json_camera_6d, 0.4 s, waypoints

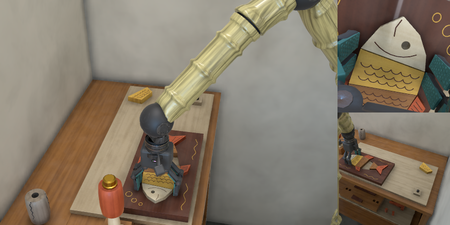R -32 207 1174, -1 81 58, -98 -11 14, 99. Base. Camera 906, 0 -81 -58
{"arm": {"position": [-0.032, 0.207, 1.174], "rotation": [-0.184, 0.570, -0.801, -0.983, -0.114, 0.144], "gripper": 0.099}, "base": [0.000, 0.000, 0.000]}

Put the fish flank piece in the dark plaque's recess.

{"arm": {"position": [-0.032, 0.204, 1.171], "rotation": [-0.193, 0.568, -0.800, -0.981, -0.117, 0.154], "gripper": 0.112}, "base": [0.000, 0.000, 0.001]}
